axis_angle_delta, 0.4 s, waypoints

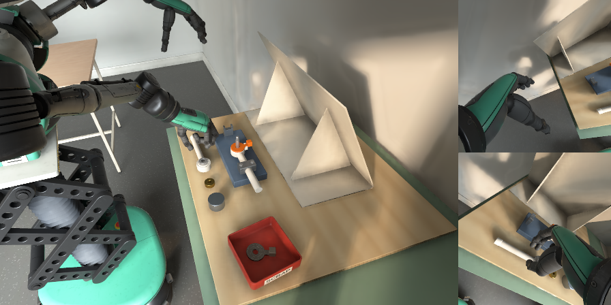R 430 -242 62, 0 0 -100, 99 -16 0, 29, tips 15 25 124, 23 69 125, 6 69 125, -10 41 66, -21 39 60. L 495 -41 261, 0 0 -100, -100 0 0, 96, tips 15 12 123, 21 -106 124, 4 -106 125, -13 -107 122, -28 -104 102. Camera 268 -786 533, 31 67 -67, 89 -46 -5

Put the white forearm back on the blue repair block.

right position: -0.2 -0.2 -3.4; rotation: -0.06 0.09 0.99 2.1; gripper: 2.9; thumb: 0.0 0.1 0.0; index: 0.0 0.0 0.0; middle: 0.0 0.0 0.0; ring: 0.0 0.0 0.0; little: 0.0 0.0 0.0
left position: 0.0 0.0 0.0
